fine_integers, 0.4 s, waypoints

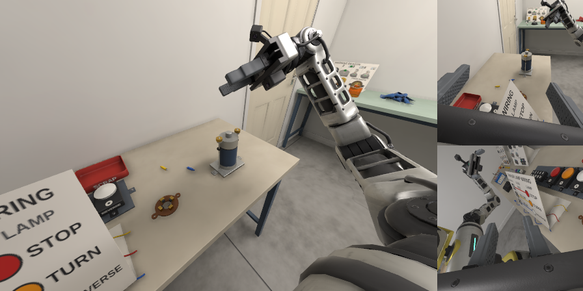R 369 -206 406, -3 96 -26, 76 -14 -63, 37. L 331 315 444, 46 -87 -18, -87 -40 -29, 110. Base. Head -29 36. Camera 116 -43 476, 71 -39 -59, -49 -87 0
36878,-20647,40591,-16902,-8114,-5763,3653,33127,31475,44422,16120,-13377,16095,11000,0,0,0,-5067,6270

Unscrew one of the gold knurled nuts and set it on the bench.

42295,-18821,36048,-20137,-2009,-880,3663,33136,31491,44412,16117,-13376,16092,11000,-10,-3,-1,-5064,6266
